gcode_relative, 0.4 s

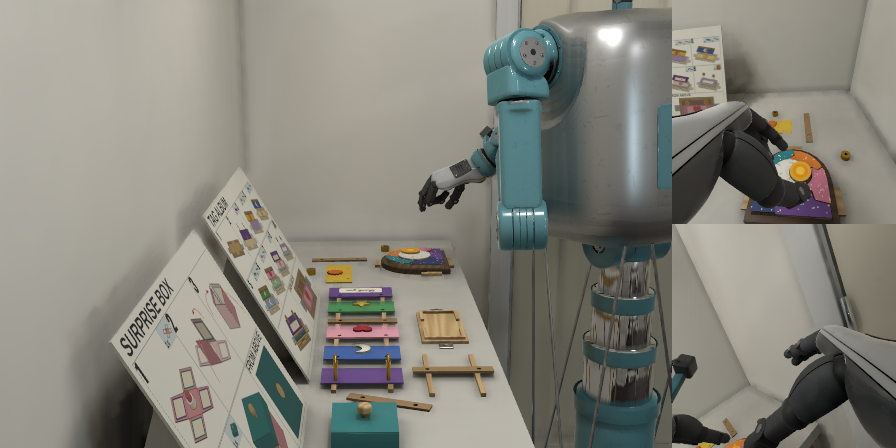R 332 40 228, 11 93 -35, 97 -3 24, 96, tips 15 -12 123, 21 106 124, 4 106 125. L 329 239 134, 58 -1 -82, -4 -100 -2, 31, tips 15 -15 124, 15 -78 125, 6 -44 74. Base. Camera -1290 1220 552, 88 -40 -24, -42 -91 -2

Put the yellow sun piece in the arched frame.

T2 G91 G1 X-0.5 Y-0.8 Z1.3
